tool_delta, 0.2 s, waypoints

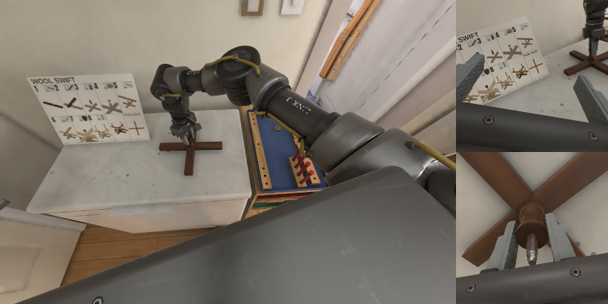R -177 565 438, 1 100 0, -42 0 -91, 33. L -570 342 117, 35 8 93, 84 41 -35, 110. Base. Head -19 57. Camera 1486, 0 84 55, 100 0 0

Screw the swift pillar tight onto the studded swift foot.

R499499500501500555495 L500500500 B500500500
